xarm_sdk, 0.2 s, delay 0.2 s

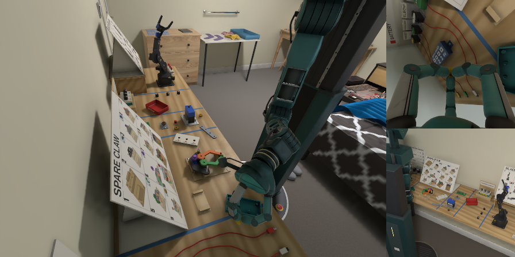R 520 258 105, 58 33 -75, -81 11 -57, 7, tips 0 -12 135, 10 6 136, -11 6 136. Base. Camera 736 353 565, -42 -65 -64, -86 51 5
arm.set_servo_cartesian([520.1, 257.5, 105.2, -142.4, 19.7, -83.5])
arm.set_gripper_position(43)
arm.move_thumb(0.0, -12.1, 135.5)
arm.move_index(10.2, 5.9, 135.5)
arm.move_middle(-10.6, 6.1, 135.7)
base.move(0.0, 0.0, 0.0)

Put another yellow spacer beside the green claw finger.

arm.set_servo_cartesian([493.7, 146.9, 104.4, -146.5, 26.2, -104.3])
arm.set_gripper_position(0)
arm.move_thumb(0.0, -8.3, 133.2)
arm.move_index(3.7, 2.2, 130.9)
arm.move_middle(-4.1, 2.4, 131.1)
